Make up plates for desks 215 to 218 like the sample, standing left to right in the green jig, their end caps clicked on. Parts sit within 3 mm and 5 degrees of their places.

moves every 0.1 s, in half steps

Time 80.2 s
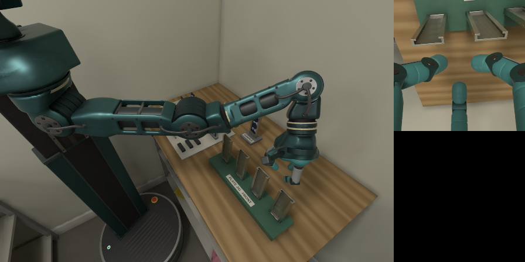C543 R557615330505600508504492600032t500476653i521512652m479512652e492577344

R500500503 B500500553
B500500559
B500500566
B500500571
R500500503 B500500576
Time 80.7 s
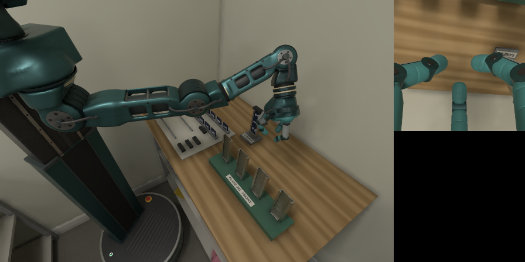C543 R560615370503600509481492598032t500476653i521512652m479512652e493577367

B500500579
B500500582
B500500584
R500498500 B500500586
B500500586
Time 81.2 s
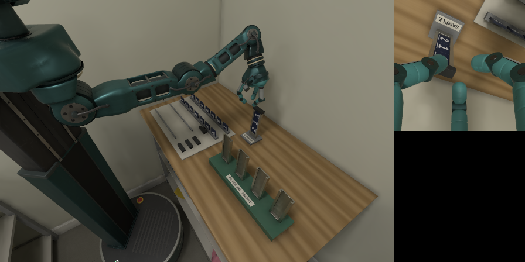C543 R549615420500600509452492588032t500476653i521512652m479512652e487577397

B500500586
B500500584
B500500582
B500500578
B500500573
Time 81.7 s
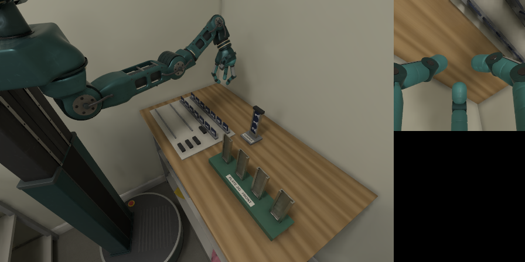C543 R524615464498600509429492570032t500476653i521512652m479512652e471577424

R500500498 B500500568
B500500562
B500500556
B500500549
R502500498 B500500541
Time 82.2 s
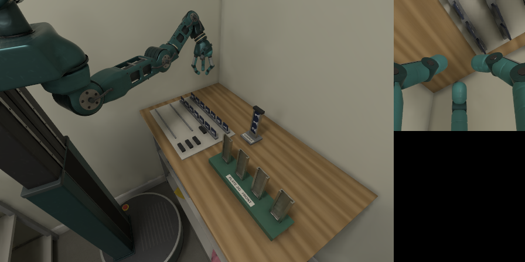C543 R499615489496600508416492553032t500476653i521512652m479512652e455577440

B500500533
B500500525
B500500517
R503498497
hold
